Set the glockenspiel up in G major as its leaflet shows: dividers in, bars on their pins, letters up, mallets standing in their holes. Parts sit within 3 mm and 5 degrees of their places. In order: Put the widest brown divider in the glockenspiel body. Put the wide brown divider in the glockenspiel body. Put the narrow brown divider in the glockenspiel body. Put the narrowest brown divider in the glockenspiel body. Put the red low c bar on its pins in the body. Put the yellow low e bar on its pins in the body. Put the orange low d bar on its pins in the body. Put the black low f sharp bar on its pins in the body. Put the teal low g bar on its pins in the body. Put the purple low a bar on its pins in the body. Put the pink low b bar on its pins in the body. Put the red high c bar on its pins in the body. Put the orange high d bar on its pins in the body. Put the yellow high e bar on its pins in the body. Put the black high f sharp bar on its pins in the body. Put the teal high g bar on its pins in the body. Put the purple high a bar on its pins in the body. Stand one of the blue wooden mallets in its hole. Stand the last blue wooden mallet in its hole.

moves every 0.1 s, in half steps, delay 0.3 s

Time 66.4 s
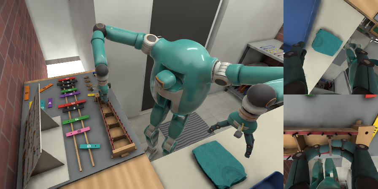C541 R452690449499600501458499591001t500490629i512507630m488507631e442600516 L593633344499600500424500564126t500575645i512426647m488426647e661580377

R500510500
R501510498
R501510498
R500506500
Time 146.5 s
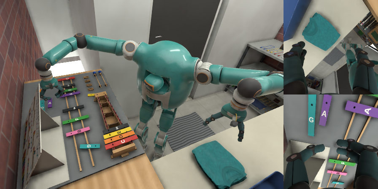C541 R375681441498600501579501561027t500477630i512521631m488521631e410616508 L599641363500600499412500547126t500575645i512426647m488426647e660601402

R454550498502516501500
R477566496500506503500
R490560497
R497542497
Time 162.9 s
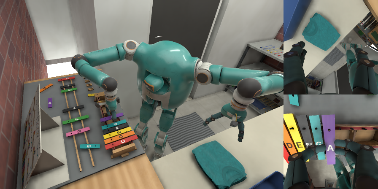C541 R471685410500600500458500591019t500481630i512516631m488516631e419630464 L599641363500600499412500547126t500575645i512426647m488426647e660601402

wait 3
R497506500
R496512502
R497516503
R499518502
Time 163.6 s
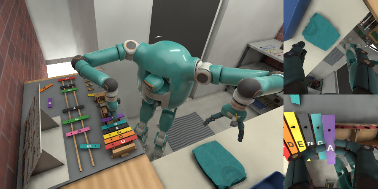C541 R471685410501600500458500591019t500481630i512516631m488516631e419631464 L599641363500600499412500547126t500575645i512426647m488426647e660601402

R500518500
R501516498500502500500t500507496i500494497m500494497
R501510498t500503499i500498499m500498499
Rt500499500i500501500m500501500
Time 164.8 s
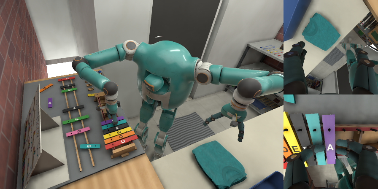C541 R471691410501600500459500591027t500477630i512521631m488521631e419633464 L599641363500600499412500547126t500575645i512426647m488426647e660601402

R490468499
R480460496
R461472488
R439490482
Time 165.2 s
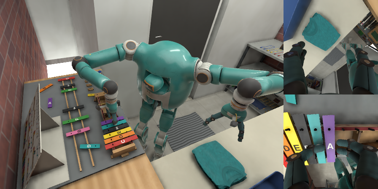C541 R471688410501600500459500591027t500477630i512522631m488522631e419632464 L599641363500600499412500547126t500575645i512426647m488426647e660601402

R420506477
R407514473
R403516472
R403516472
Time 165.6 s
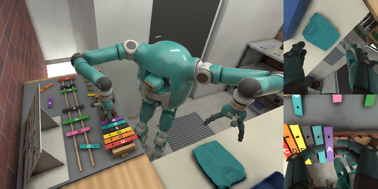C541 R462683407501600500459500591027t500478630i512522631m488522631e417629468 L599641363500600499412500547126t500575645i512426647m488426647e660601402

R406516472
R409518475
R424524478
R445532485
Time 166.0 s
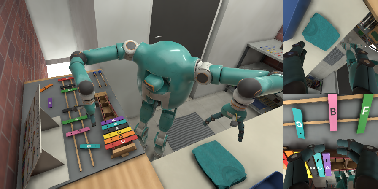C541 R441686402501600500459500591027t500478630i512522631m488522631e415629472 L599641363500600499412500547126t500575645i512426647m488426647e660601402

R469534490
R488530495
R498520499
R500510500
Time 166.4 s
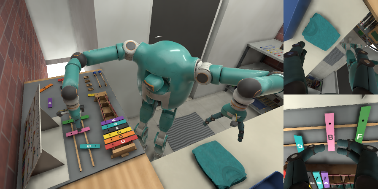C541 R425691397501600500459500591027t500478630i512522631m488522631e416630471 L599641363500600499412500547126t500575645i512426647m488426647e660601402

R500504500
hold
hold
hold
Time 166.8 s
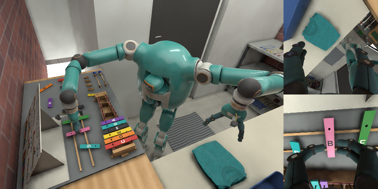C541 R423696396501600500459500591027t500478630i512522631m488522631e416633471 L599641363500600499412500547126t500575645i512426647m488426647e660601402

hold
R500508500
R501516498500498503500
R503524500
R503528500
R503524500
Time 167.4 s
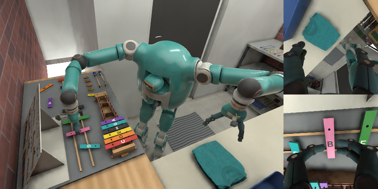C541 R423697396500600500459500591027t500478630i512522631m488522631e416633471 L599641363500600499412500547126t500575645i512426647m488426647e660601402

R501514498
hold
hold
Rt500504499i500495499m500495499
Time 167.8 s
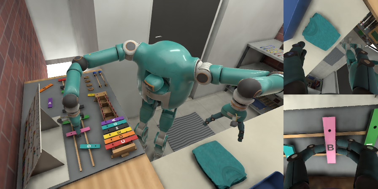C541 R424702396499600500458500591027t500478630i512522631m488522631e417635471 L599641363500600499412500547126t500575645i512426647m488426647e660601402

Rt500505499i500494499
Rm500495500
Rt500503500i500495500m500495500
Rt500499500i500499500m500499500
Rt500502497i500497498m500497498
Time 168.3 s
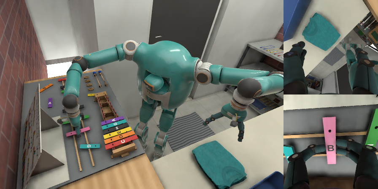C541 R424703396499600500458500591021t500481629i512519631m488519631e417636470 L599641363500600499412500547126t500575645i512426647m488426647e660601402

R500502500t500506496i500495497m500495497
Rt500508496i500494497m500495497
Rt500509496i500493498m500494498
R500498500i500493497
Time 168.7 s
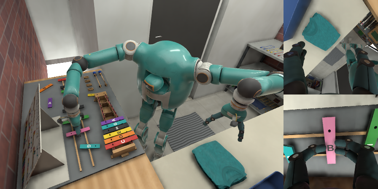C541 R424703396499600500458500591019t500481630i512517631m488517631e417636471 L599641363500600499412500547126t500575645i512426647m488426647e660601402

R500494500m500493497
R500486500
R500478500
R500462500
R502446501
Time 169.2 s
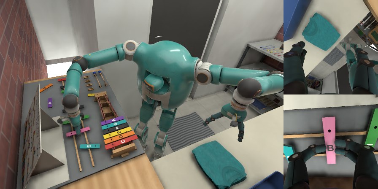C541 R424702396499600500458500591019t500481630i512517631m488517631e417635471 L599641363500600499412500547126t500575645i512426647m488426647e660601402

R507434504
R518430510
R537444518
R558464528
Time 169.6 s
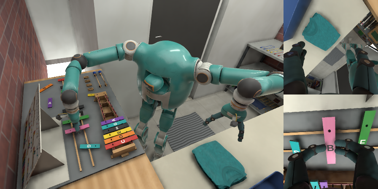C541 R424694396499600500458500591019t500481630i512517631m488517631e416632471 L599641363500600499412500547126t500575645i512426647m488426647e660601402

R575484535
R585496539e495492509
R590504543
R588506541
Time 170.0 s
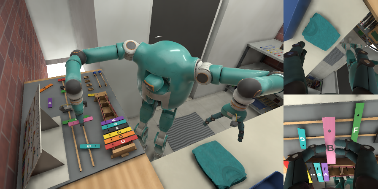C541 R432682400499600500458500591019t500481630i512517631m488517631e415626473 L599641363500600499412500547126t500575645i512426647m488426647e660601402

R585508539500500497500
R578512535
R563510528
R546508520
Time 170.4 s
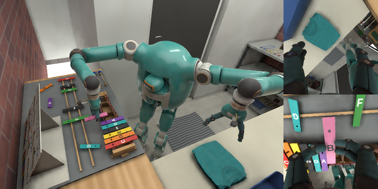C541 R451682409499600500458500591019t500481630i512517631m488517631e414626474 L599641363500600499412500547126t500575645i512426647m488426647e660602402

R531506513
R519504508
R510502506501500498500
R506502502
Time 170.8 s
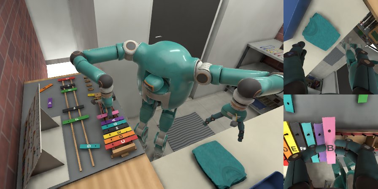C541 R465684415500600499458501591019t500481630i512517631m488517631e415628472 L599641363500600499412500547126t500575645i512426647m488426647e660602402

hold
hold
hold
hold
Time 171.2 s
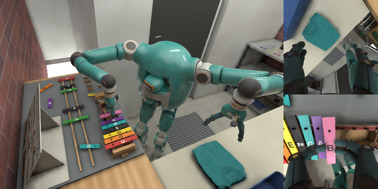C541 R468685417500600500458500591019t500481630i512517631m488517631e416629471 L599641363500600499412500547126t500575645i512426647m488426647e660602402

hold
R499502502
R497506503499500502500
R499510502
R499514502
R500516500
R500516500
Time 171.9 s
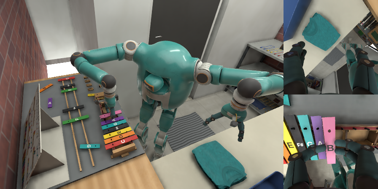C541 R468686417500600500458500591019t500481630i512517631m488517631e416630471 L599641363500600499412500547126t500575645i512426647m488426647e660602402

R500514500
R500512500t500507497i500494498m500495498
Rt500502499i500498499m500498499
Rt500499500i500501500m500501500
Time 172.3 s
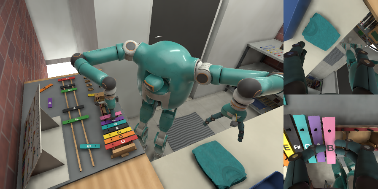C541 R468689417500600499458500591019t500481630i512517631m488517631e416631471 L599641363500600499412500547126t500575645i512426647m488426647e660602402

R500500500t500498500i500502500m500502500
Rt500496500i500504500m500504500
Ri500504500m500504500
Rt500498500
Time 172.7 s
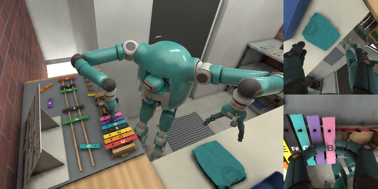C541 R468691417500600499458500591019t500481630i512517631m488517631e416632471 L599641363500600499412500547126t500575645i512426647m488426647e660602402

hold
R500498500
R500490500
R499480502
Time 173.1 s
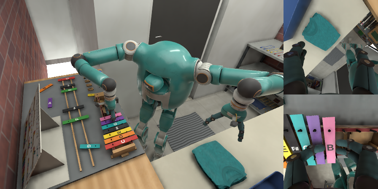C541 R468691417500600499458501591026t500477630i512521631m488521631e416632471 L599641363500600499412500547126t500575645i512426647m488426647e660602402

R494466508
R484458515
R470466532
R453480549502500501500
